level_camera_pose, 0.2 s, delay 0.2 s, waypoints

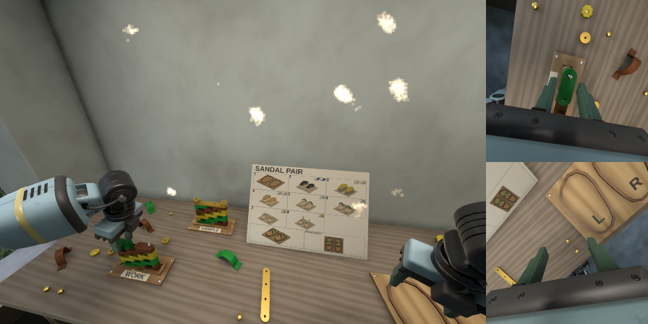R 348 368 176, 17 96 20, 76 1 -65, 66. L -369 434 344, -27 96 2, 15 2 99, 34. Base. Camera 548, 0 43 90, 100 0 0
R587592294517596520576501435066 L408609336473596502515502599034 B500500500

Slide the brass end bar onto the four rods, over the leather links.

L408606336474597502515502599042
